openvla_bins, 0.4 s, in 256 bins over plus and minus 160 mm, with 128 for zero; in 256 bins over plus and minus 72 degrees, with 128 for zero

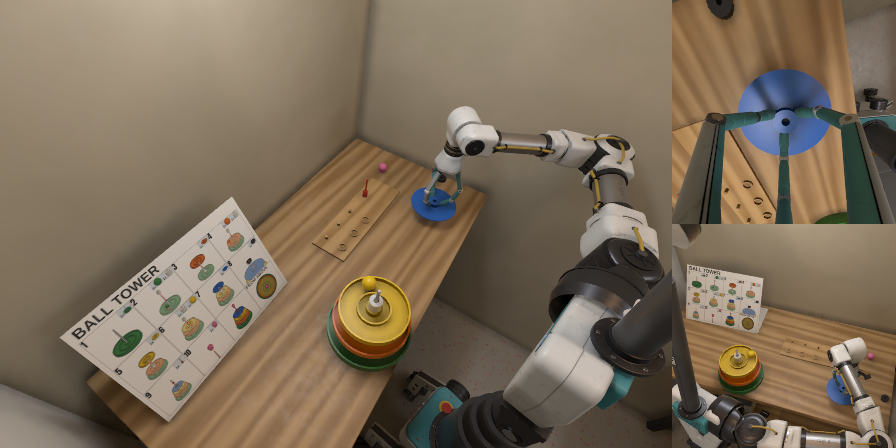R 330 -80 1135, -6 65 76, 12 76 -64, 33, tips 0 -21 198, 21 13 199, -21 12 199. Base. Camera 862, 5 -65 -76

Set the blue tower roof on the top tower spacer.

97 152 66 128 128 128 27 128 128 128 128 128 128 128 128 128 128 128 128
